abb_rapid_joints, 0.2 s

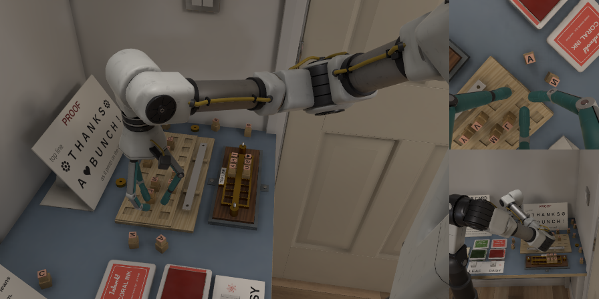R joints 38 33 -57 112 50 -104 26, 494 -128 95, 0 -1 -100, 81 59 0, 23, tips 0 -27 200, 12 6 200, -11 7 200. Torso joints 488. Base. Camera 117 277 691, 35 -68 -64, -87 -49 5
MoveAbsJ [38.5,32.7,-56.8,112.0,50.2,-104.1,25.7], vmax, fine, tool0;
g_MoveTo 22.9;
Set_thumb [0.0,-26.7,199.9];
Set_index [11.7,6.5,199.8];
Set_middle [-11.5,7.1,199.8];
Set_torso [488.3];
Set_base [0.0,0.0,0.0];

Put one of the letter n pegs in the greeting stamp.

MoveAbsJ [42.1,27.0,-62.2,106.2,49.6,-101.4,26.4], vmax, fine, tool0;
g_MoveTo 22.7;
Set_index [11.7,6.3,199.8];
Set_middle [-11.1,7.0,199.7];
Set_base [0.1,-0.1,0.0];
